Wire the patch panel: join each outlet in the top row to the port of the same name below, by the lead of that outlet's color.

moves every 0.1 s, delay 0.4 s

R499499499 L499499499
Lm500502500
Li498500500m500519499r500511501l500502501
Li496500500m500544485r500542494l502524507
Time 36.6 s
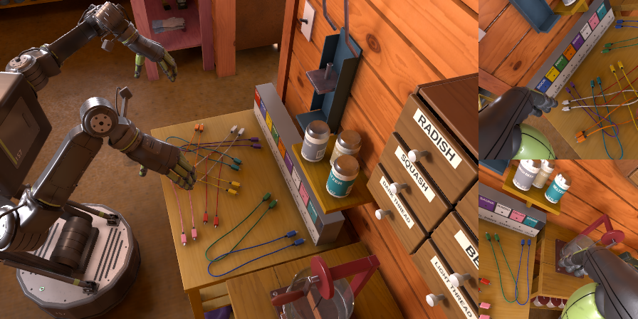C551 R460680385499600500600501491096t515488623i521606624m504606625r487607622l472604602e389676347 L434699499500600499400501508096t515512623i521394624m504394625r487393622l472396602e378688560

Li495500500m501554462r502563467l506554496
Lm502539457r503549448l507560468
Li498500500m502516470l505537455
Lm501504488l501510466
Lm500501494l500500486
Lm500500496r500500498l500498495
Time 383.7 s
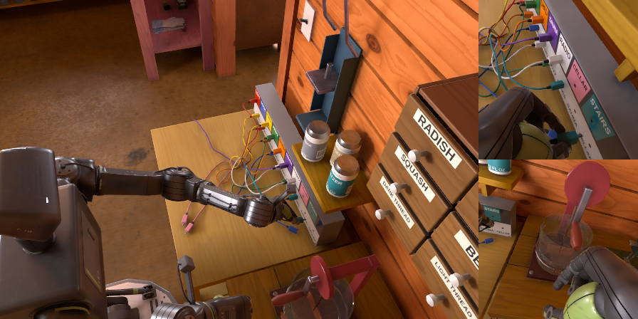C551 R500716323498593537600500505012t515528625i515565625m506544574r490541566l478539559e460694232 L546753400568573489520467408003t515466623i516443625m506454563r490457556l478458551e456734417

L499498501500498500500
hold
hold
hold
hold
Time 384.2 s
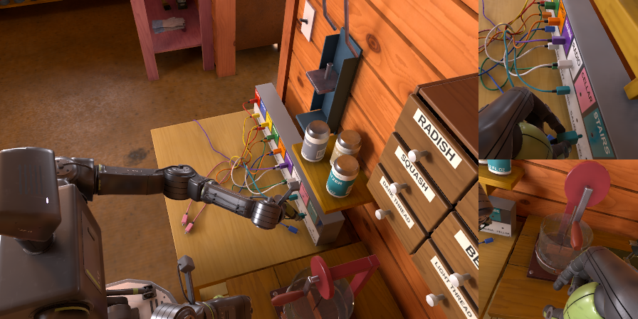C551 R500716323498593537600500505012t515528625i515565625m506544574r490541566l478539559e460694232 L548753403569572500536466413003t515466623i516443625m506454562r490457556l478458551e459729415

L499499501
L499499502
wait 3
L504500501501502497500e499498504
L508501502502504494500e498499508
L505501502501503495500e499499507
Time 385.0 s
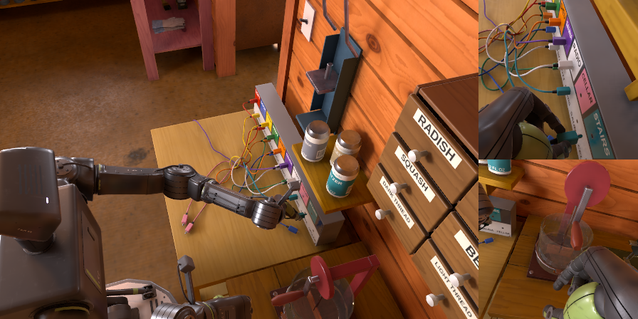C551 R500716323498593537600500505012t515528625i515565625m506544574r490541566l478539559e460694232 L548753404569572500536466413003t515466623i516443625m506454562r490457556l478458551e459729415

Le499500503
hold
hold
L500498501500500499500
hold
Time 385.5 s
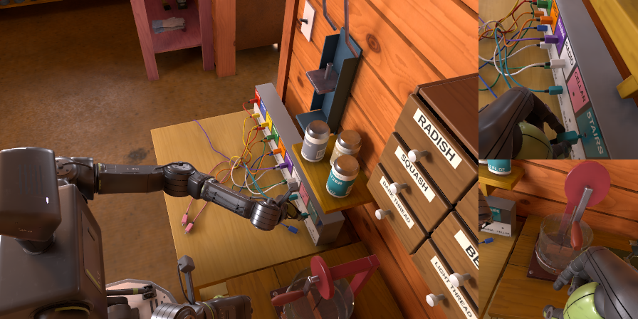C551 R500716323498593537600500505012t515528625i515565625m506544574r490541566l478539559e460694232 L550754404573568499531465411003t515466623i516443625m506454562r490457556l478458551e458728417

L501499502501500499500
L502499502
L502498501
L502498501e502494499
L503499501e502492499
L503499502e502493499
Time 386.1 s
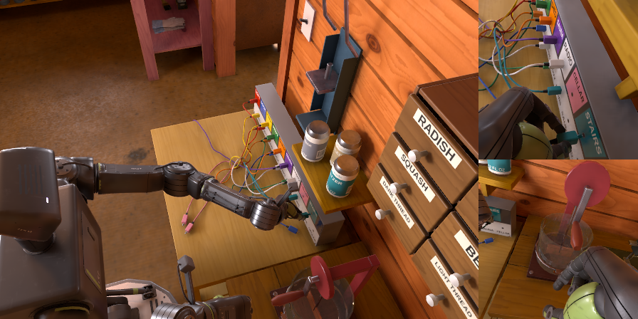C551 R500716323498593537600500505012t515528625i515565625m506544574r490541566l478539559e460694232 L551754404574567499530466411003t515466623i516443625m506454562r490457556l478458551e458728417

hold
hold
hold
L504498500499499500500t505470487i506531484
L507498500499497501500i507532484e504489488
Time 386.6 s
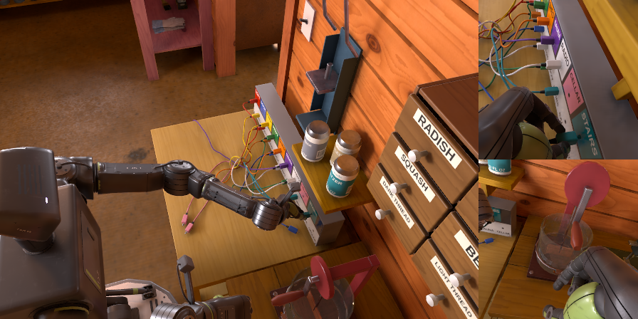C551 R500716323498593537600500505012t515528625i515565625m506544574r490541566l478539559e460694232 L552754405574567499530466411003t514466623i516442625m506454563r490457556l478458551e459726417

L507498499i507532483e505488488
L508498499500499500500t507470487i507533483e503490490
L507499499e502492492
L506499499e502492494
L505499499
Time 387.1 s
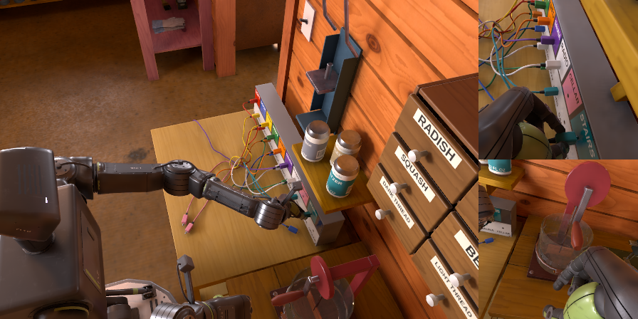C551 R500716323498593537600500505012t515528625i515565625m506544574r490541566l478539559e460694232 L553754405573568501533466412002t512465623i516442625m506454562r490457556l478458551e460724415

hold
hold
hold
L505500499
L506500499500502498500
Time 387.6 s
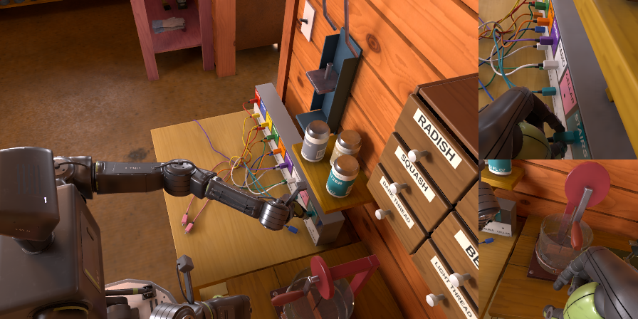C551 R500716323498593537600500505012t515528625i515565625m506544574r490541566l478539559e460694232 L555753405573569502535466413001t510463623i516441626m506454562r490457556l478458551e461720413

L507499499e501494499
Lt509471487i507535482
hold
L507500500
L507500500500502499500
hold
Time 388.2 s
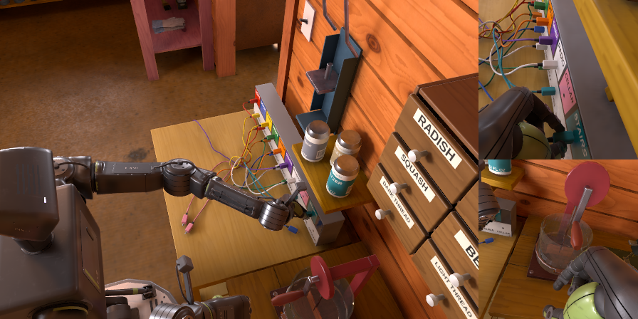C551 R499716323498593537600500505012t515528625i515565625m506544574r490541566l478539559e459694232 L555753405573568502534466412001t510463622i516441626m506454562r490457556l478458551e461719413

hold
L503499500
L499499501t508480492i505527488m500501503r500501502l500501501e500496508
Lt507496499i502509496m500500504r501504504l500501503e499498506
L500498501t505507502i499496499m500501509r500502508l501503506
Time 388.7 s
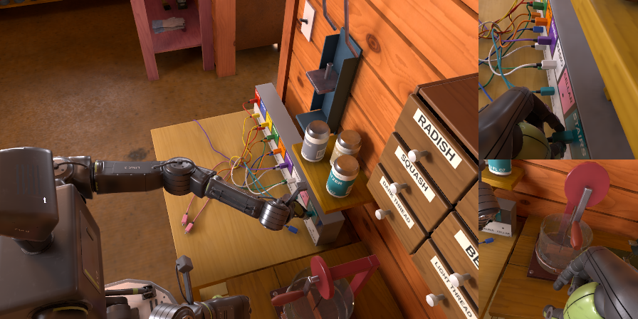C551 R499716323498593537600500505012t515528625i515565625m506544574r490541566l478539559e459694232 L555753405573568502533466412000t509463622i515440626m506454562r490457556l478458551e461718413

L499497501t505509502i499494499m500501505r500501507l501502507
L498496500t504509502i499494500m500500503e499496503
Lt501504500m500500502r500500502e500495502
Li500499500r500500501
Lm500500502r500500501
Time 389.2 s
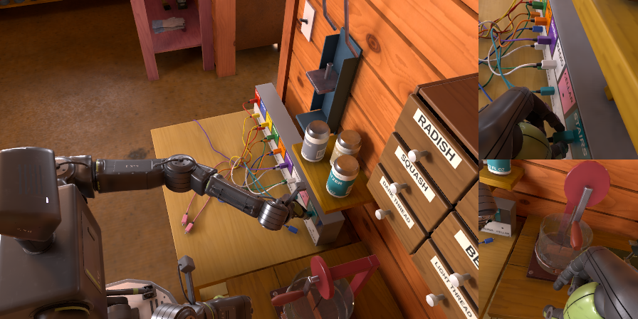C551 R500716323498593537600500505012t515528625i515565625m506544574r490541566l478539559e460694232 L555753405574568501532466412004t513465623i516439625m506455567r490460561l478460554e461718415

Li500501500m500500502
L498499501t500501500i500499500
L495496501
L491493500
L487489499
L483485499
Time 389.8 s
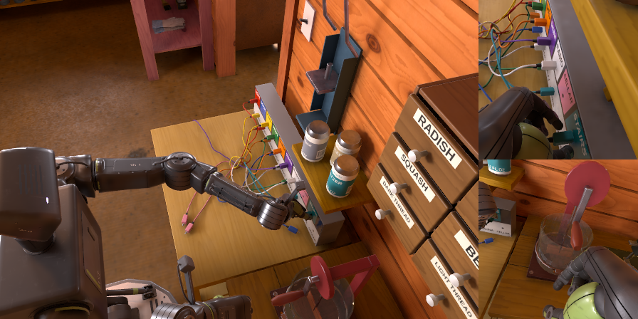C551 R500716323498593537600500505012t515528625i515565625m506544574r490541566l478539559e460694232 L555752405574567501532466412013t516472624i515434625m506456573r490460566l479461559e461717416

L477481498500502500500
L472481497501504501500
L474487495503509501500
L478494493504514502500e491497523
L480499493505517502500
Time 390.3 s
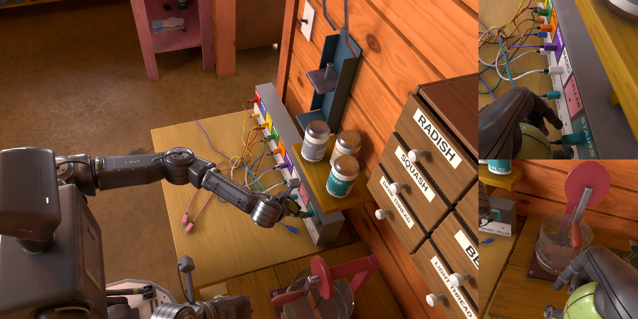C551 R500716323498593537600500505012t515528625i515565625m506544574r490541566l478539559e460694232 L550748404574567501532466412014t516473624i515433625m506456574r490460566l479461559e460716422

L481499493505517501500
L483503494505517501500
L486507496506517501500
L489511497506517501500
L492512497505517500500
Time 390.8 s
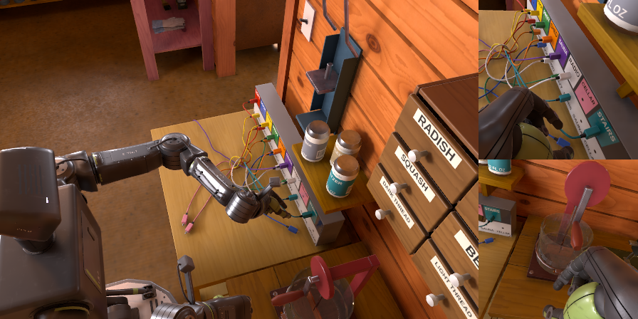C551 R500716323498593537600500505012t515528625i515565625m506544574r490541566l478539559e460694232 L537743401572569490514472405014t516473624i515433625m506456574r490460566l479461559e455715434

L493514498505517499500e489503516
L493516499505517499500e489503515
L494516499505516499500e488506515
L494518499505516499500e488506514
L495518499505517498500
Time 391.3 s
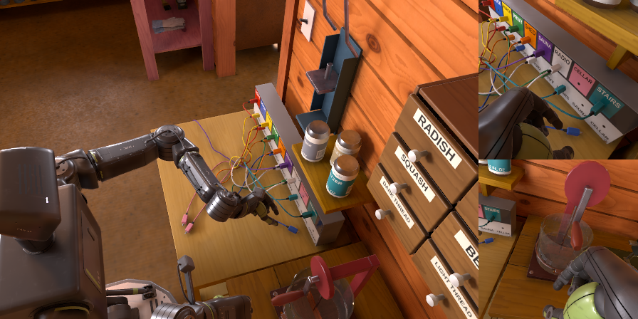C551 R500716323498593537600500505012t515528625i515565625m506544574r490541566l478539559e460694232 L530747398565572476483482403014t516473624i515433625m506456574r490460566l479461559e449718444

L495517500505517497500
L495516500504515498500
L496513500503512498500
L497510499502509498500
L498507500501506499500
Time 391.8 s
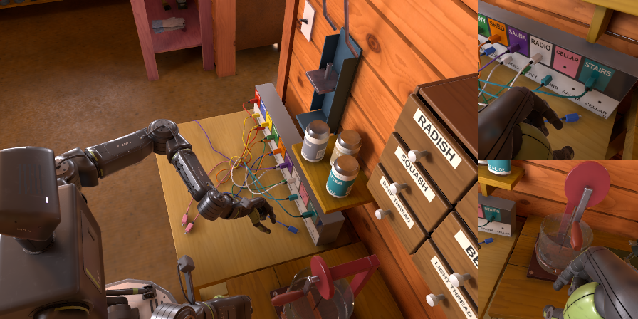C551 R500716323498593537600500505012t515528625i515565625m506544574r490541566l478539559e459694232 L527757396557574464453493412014t516473624i515433625m506456574r490460566l479461559e443720452

L499503500501503499500
L499500501
hold
hold
L501501504500499500500
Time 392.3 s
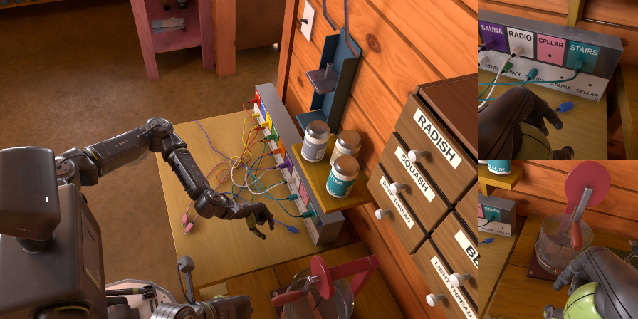C551 R500716323498593537600500505012t515528625i515565625m506544574r490541566l478539559e459694232 L526764395551574457437499423014t516473624i515433625m506456574r490460566l479461559e438723457

L504503508500498500500t500492498i501508498m500501499r500500499
L505505510499497500500t500499500i500501500m500501501r500500501
L506506511499496500500t500488497i501511497m500500499r500500499l500499499e500501500
L508508515500495500500t499503501i499497501m500500501r500500501l501500500e502501498
L512509518500494500500t501491498i501508498m500500499r500500498l501500499e502503497
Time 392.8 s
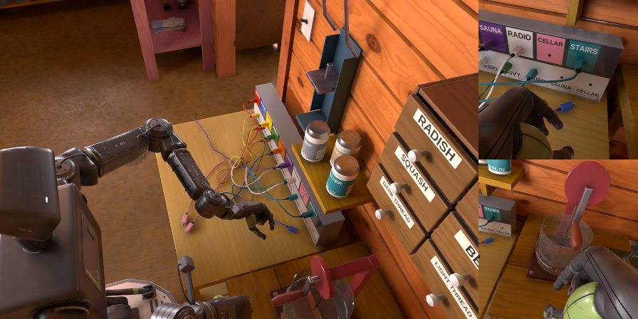C551 R500716323498593537600500505012t515528625i515565625m506544574r490541566l478539559e459694232 L526766396551574457436500423014t516473624i515433625m506456574r490460566l479461559e438724457

L516510518500495500500t500507502i499494502m500500501r500500501l500500501e503503496
L519508516500496500500
L521506509r500500501l500500501
L522504501
L518503496
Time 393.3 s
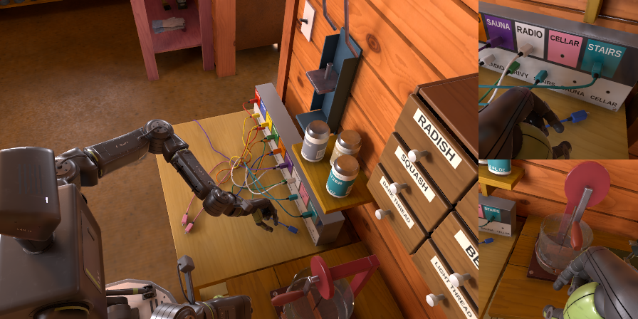C551 R500716323498593537600500505012t515528625i515565625m506544574r490541566l478539559e459694232 L532770404555574461443499418001t516465623i516441624m507457573r490460565l479461559e438725456

L512503495
L507503496
L504502497
L503501498
L502501499
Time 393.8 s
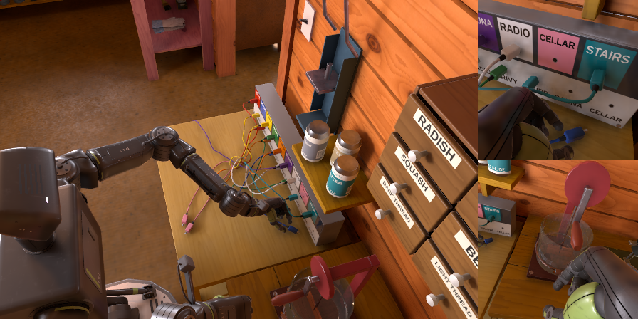C551 R500716323498593537600500505012t515528625i515565625m506544574r490541566l478539559e459694232 L543774407555574463445499417012t515472625i515434626m507456574r490460566l479461560e443727450

hold
hold
hold
Lt500494500i501506500
L499498500
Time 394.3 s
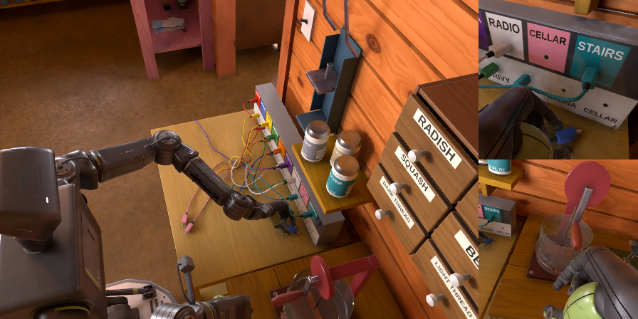C551 R500716323498593537600500505012t515528625i515565625m506544574r490541566l478539559e459694232 L546775405556574463445499416012t515473625i515434626m507456574r490460566l479461560e445728447

Lt500494500i501506500
Lt499495500i500506500
Lt500496499i500505499
Lt501489497i502511497m500500498r500500498l500500498
Lt502483495i503517494m500500497r500500497l501500497
Lt502482495i503518494m500500497r500500497
Lm500500497r500500497l501499497
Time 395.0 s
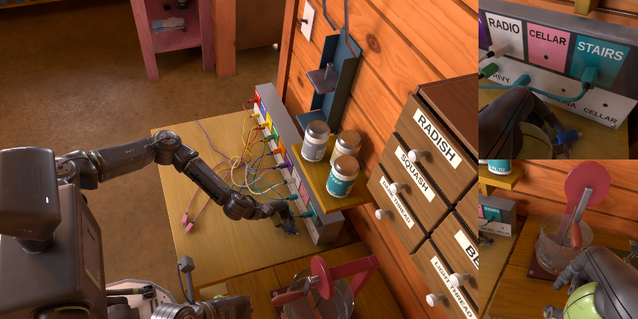C551 R500716323498593537600500505012t515528625i515565625m506544574r490541566l478539559e459694232 L545775405556574463445500416004t515467625i516440626m507456574r490460566l479461560e445728447

Lm500500497r500500497
Li502518493m500500497r500500497l500500498
L499499501m500500497r500500497l500500498
hold
Lt502482494m500500497r500499497l500499498
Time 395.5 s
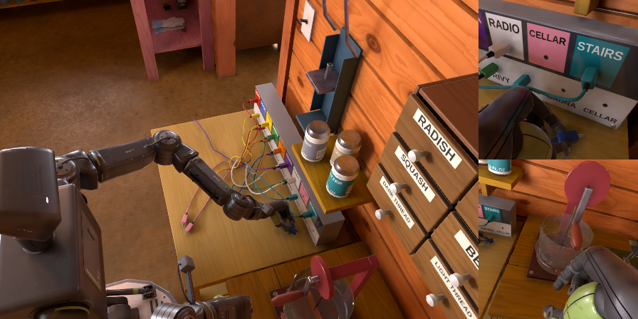C551 R500716323498593537600500505012t515528625i515565625m506544574r490541566l478539559e459694232 L545775405556574463445500416002t515466625i517441626m507456571r490460563l479461556e445728447

L498498501
L496496500m500500497l500499498
L492494500r500499499
L487494499e496495507
L478493498m500499499r499499499l500499499e492495512
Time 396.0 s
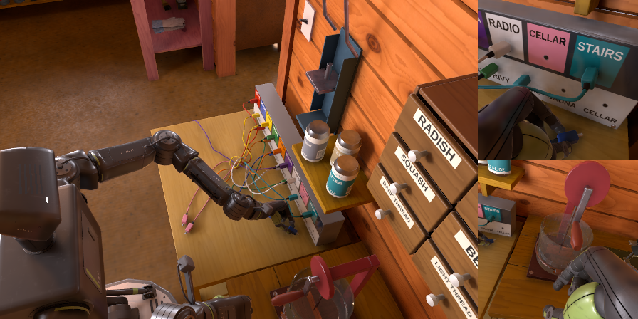C551 R500716323498593537600500505012t515528625i515565625m506544574r490541566l478539559e459694232 L545775405556574463445500416002t515466625i516442626m507456566r490460559l479460553e445728447

L466490496e487498516
L458486495e484496519
L457482496r500498499e484494518
L458479497e484491518
L459477497e485490516
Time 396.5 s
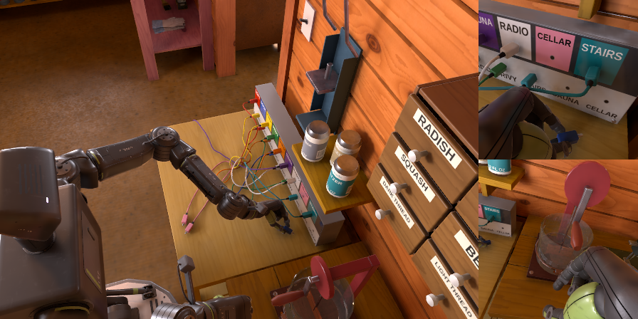C551 R500716323498593537600500505012t515528625i515565625m506544574r490541566l478539559e459694232 L540773404556574463445500416003t515466625i516442626m507456563r490458557l478459551e442726451

L465480498e488492512
L475484499e491494509
L483488499e494496506
L487491499e496496504
L490494500e497496503
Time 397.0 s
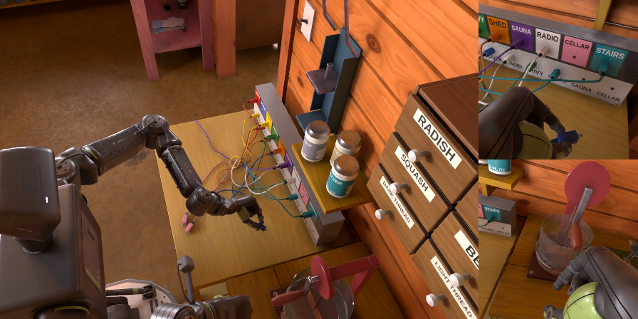C551 R500716323498593537600500505012t515528625i515565625m506544574r490541566l478539559e459694232 L517763402556574463445500416003t515466625i516442626m507455563r490457556l478458550e433723461

hold
hold
hold
hold
B500501500
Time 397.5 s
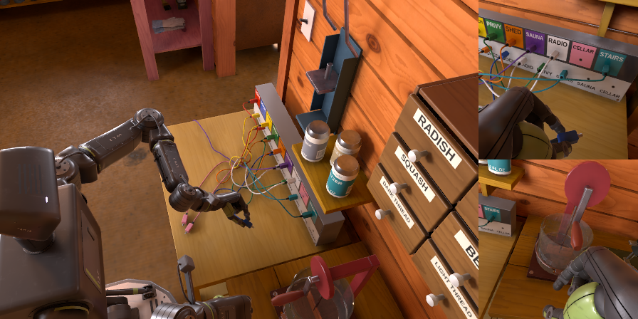C551 R500716323498593537600500505012t515528625i515565625m506544574r490541566l478539559e459694232 L508758401556574463445500416003t515466625i516442626m507455563r490457556l478458550e430721464

B500508500
B500522500
B500537500
L497499506 B500548500
B500555500
B500557500
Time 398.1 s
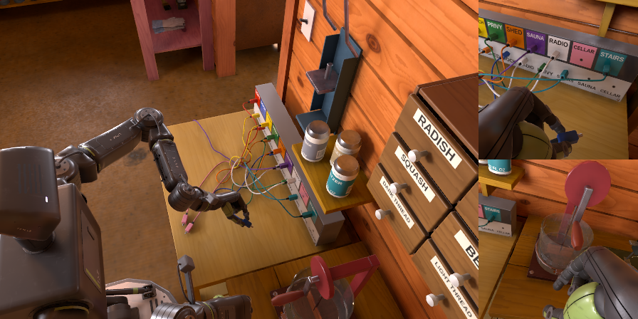C551 R500717323498593538600500505012t515528625i515565625m506544574r490541566l478539559e459694233 L508758402556575463445500416003t515466625i516442626m507455563r490457556l478458550e430720465

B500553500
B500544500
B500531500
B500517500
hold
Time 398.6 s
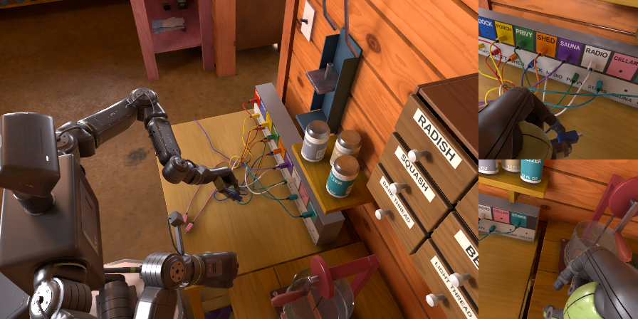C551 R492716350498593537600500505012t515528625i515565625m506544574r490541566l478539559e452694258 L500758428556574463445499416003t515466625i516442626m507455563r490457556l478458550e422720490

hold
hold
hold
hold
hold
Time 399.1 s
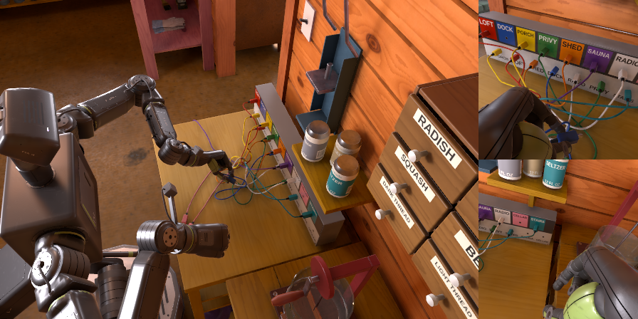C551 R488716364498593537600500505012t515528625i515565625m506544574r490541566l478539559e447694272 L495758442556574463445499417003t515466625i516442626m507455563r490457556l478458550e418720504

hold
hold
L494497501501499502500t502479492i504521492l500500501
L488494504502498505500t504470487i506529486r500501501
L482491506503496508500t504468486i505532484
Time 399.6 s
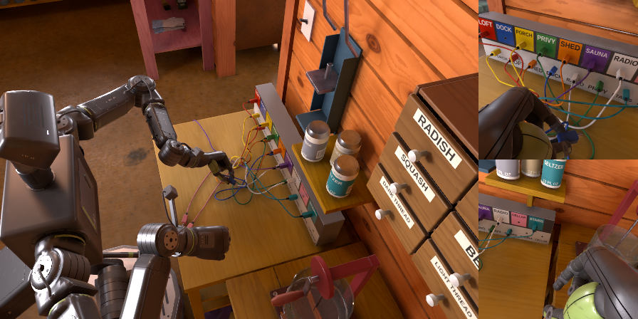C551 R488716363498593537600500505012t515528625i515565625m506544574r490541566l478539559e447694272 L496758441556574463445499416003t515466625i516442626m507455563r490457556l478458550e418720504

L477489509504495510500
L471487513504494512500t507469486r500499499
L467485518504493514500
L467486523503494514500e487481511
L469487527502494512500
